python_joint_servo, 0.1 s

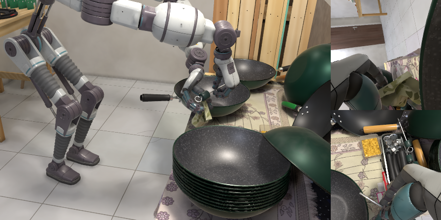R joints 113 23 -95 51 -85 74 -126, 905 -124 769, -52 38 -76, 72 -28 -63, 0, tips 21 48 153, 30 67 155, 5 68 155. L joints 103 19 -106 72 0 9 4, 867 -166 692, 77 -40 -50, 46 89 0, 34, tips 22 -29 153, 29 -84 155, 6 -83 154. Torso joints 374. Base. Camera 1251 -1411 1347, -36 81 -46, 91 42 2
right.servo_j([1.964, 0.408, -1.657, 0.896, -1.478, 1.286, -2.203])
right.gripper.move(0.000)
right.move_thumb(0.021, 0.048, 0.153)
right.move_index(0.030, 0.067, 0.155)
right.move_middle(0.005, 0.068, 0.155)
left.servo_j([1.798, 0.335, -1.846, 1.261, -0.002, 0.165, 0.064])
left.gripper.move(0.034)
left.move_thumb(0.022, -0.029, 0.153)
left.move_index(0.029, -0.084, 0.155)
left.move_middle(0.006, -0.083, 0.154)
torso.move(0.374)
base.move(0.000, 0.000, 0.000)

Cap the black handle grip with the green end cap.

right.servo_j([1.964, 0.408, -1.658, 0.896, -1.478, 1.287, -2.202])
right.move_thumb(0.025, 0.072, 0.144)
right.move_index(0.030, 0.053, 0.148)
right.move_middle(0.006, 0.059, 0.151)
left.servo_j([1.798, 0.336, -1.845, 1.262, -0.002, 0.164, 0.064])
left.gripper.move(0.026)
left.move_thumb(0.022, -0.033, 0.153)
left.move_index(0.029, -0.078, 0.155)
left.move_middle(0.005, -0.078, 0.154)
